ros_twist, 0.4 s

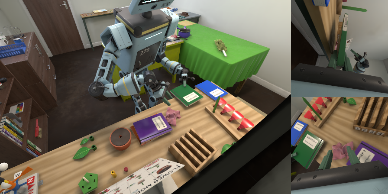R 482 -207 175, 52 33 -78, 43 -90 -9, 45. L 401 129 36, 58 -81 -2, -10 -10 99, 16. Base. Camera 819 -727 796, -53 49 -69, 71 71 -4

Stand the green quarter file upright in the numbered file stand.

right_twist: {linear: {x: 0.000, y: 0.011, z: 0.073}, angular: {x: 0.45, y: 0.43, z: -0.34}}
right_gripper: {position: 0.045}
left_twist: {linear: {x: 0.031, y: -0.030, z: 0.154}, angular: {x: 0.63, y: -0.80, z: 0.01}}
left_gripper: {position: 0.000}
cmd_vel: {linear: {x: 0.000, y: 0.000}, angular: {z: 0.000}}
